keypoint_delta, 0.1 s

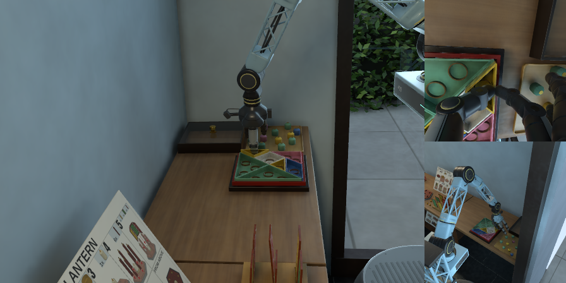R 109 689 1648, 2 99 16, 13 -16 98, 0, tips 0 -12 175, 30 95 176, 0 8 178, -30 108 171. Base. Camera 1551, -2 37 93, 100 6 0

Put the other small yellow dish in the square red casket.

R500505501501500500501500500t500516493i500500500m500476486r500501499 B500500500
